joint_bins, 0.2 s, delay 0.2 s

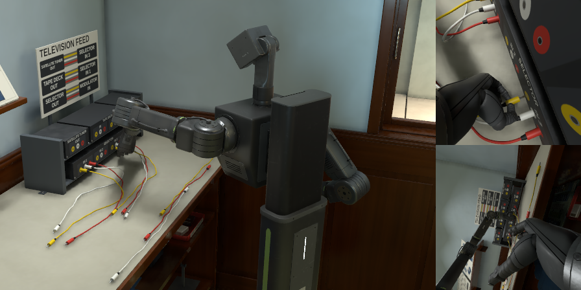R joints -49 10 7 126 131 -57 1, 245 -116 63, 2 86 50, 98 8 -18, 81, tips 13 -11 103, 18 89 104, 4 90 105, -10 90 102, -23 87 86. L joints 96 20 -114 68 -97 64 14, 681 129 44, 72 -28 -64, 40 -58 71, 2, tips 15 -27 91, 15 -47 92, 5 -37 56, -9 -35 50, -18 -34 46. Torso joints 631. Base. Camera -1148 1276 892, 69 -63 -36, -66 -75 3

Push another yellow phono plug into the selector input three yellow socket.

128 128 128 128 128 128 128 255 128 128 128 128 128 128 128 128 128 128 128 128 128 128 128 128 129 128 128 128 128 128 0 128 128 128 128 128 128 128 128 128 128 128 128 128 128 128 128 128 128 128
